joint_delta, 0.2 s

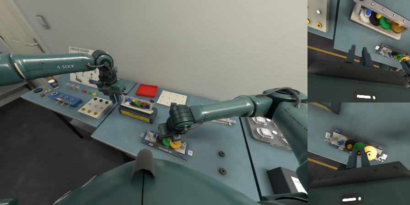R joints 76 37 -96 131 -122 86 -92, 342 -94 94, 23 3 -97, 14 -99 0, 13. L joints 102 34 -106 92 -81 81 -142, 497 154 182, 0 0 -100, -30 -95 0, 21. Torso joints 431. Base. Camera 111 -6 542, 71 -5 -70, -7 -100 0

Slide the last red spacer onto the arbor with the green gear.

R495499493497486493492487 B500500500
